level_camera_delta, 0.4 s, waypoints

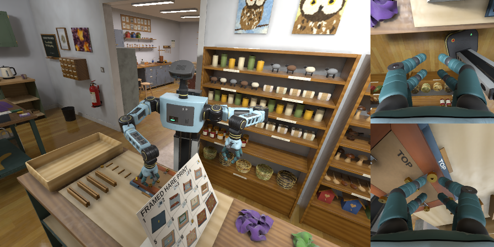R -177 715 751, -10 98 18, -87 0 -50, 22, tips 18 -19 131, 19 19 131, -19 19 131, -19 -19 131. L 276 576 793, 0 100 0, -82 0 58, 21, tips 18 19 131, 19 -19 131, -19 -19 131, -19 19 131. Base. Camera 787, 2 42 91, 100 -4 0

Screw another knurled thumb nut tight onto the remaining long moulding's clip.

R491501483500372500499t500500500i500500500m500499500r500500500 L499500500500500500499t500500500i500500500m500500500r500500500 B499500500
